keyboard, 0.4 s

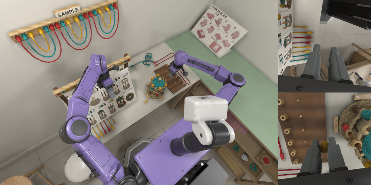R 334 931 623, 0 100 0, -73 0 -68, 17. L -88 783 367, 28 87 -41, 50 -50 -71, 19. Base. Camera 1096, 8 89 44, 100 -9 0

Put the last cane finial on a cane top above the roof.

R> a13 r12 s8 q14 x4
